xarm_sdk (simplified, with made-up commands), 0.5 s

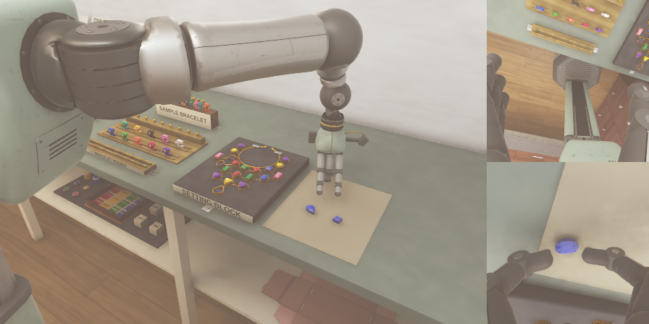R 563 -486 15, -6 -2 -100, -98 -19 6, 27, tips 0 -24 129, 23 101 131, 0 21 131, -23 103 129. L 541 142 495, 0 0 -100, 0 -100 0, 126, tips 0 76 145, 23 -74 147, 0 -74 147, -23 -74 147. Base. Camera -313 -558 589, 80 29 -53, 33 -94 -1
right.set_servo_cartesian([562.9, -485.9, 15.5, 176.6, -0.4, -78.8])
right.set_gripper_position(184)
right.move_thumb(0.0, -23.7, 128.8)
right.move_index(23.0, 100.8, 130.9)
right.move_middle(0.0, 21.3, 130.8)
right.move_ring(-23.0, 102.6, 129.2)
left.set_servo_cartesian([541.5, 141.5, 494.7, -179.9, 0.1, 0.0])
left.set_gripper_position(850)
left.move_thumb(0.0, 75.7, 144.9)
left.move_index(23.0, -74.1, 146.5)
left.move_middle(0.0, -74.1, 146.5)
left.move_ring(-23.0, -74.1, 146.5)
base.move(0.0, 0.0, 0.0)

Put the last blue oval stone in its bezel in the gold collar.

right.set_servo_cartesian([563.0, -486.3, 5.6, 176.6, -0.4, -78.8])
right.set_gripper_position(186)
right.move_thumb(0.0, -23.9, 128.9)
right.move_index(23.0, 102.7, 128.9)
right.move_middle(0.0, 21.9, 130.7)
right.move_ring(-23.0, 102.5, 129.6)
left.set_servo_cartesian([541.4, 141.5, 494.7, -179.9, 0.1, 0.0])
